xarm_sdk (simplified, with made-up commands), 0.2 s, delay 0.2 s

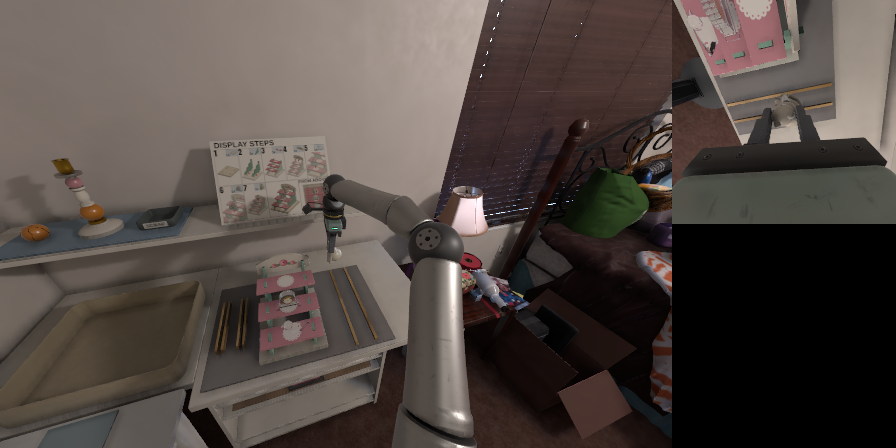R 651 -40 269, 0 8 -100, 99 -14 -1, 33. Camera 19 125 745, 83 -24 -51, -28 -96 0
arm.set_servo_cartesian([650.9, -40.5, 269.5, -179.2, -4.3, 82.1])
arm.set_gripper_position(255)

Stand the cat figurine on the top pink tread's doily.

arm.set_servo_cartesian([627.5, 49.7, 286.8, -178.2, -6.3, 111.9])
arm.set_gripper_position(208)
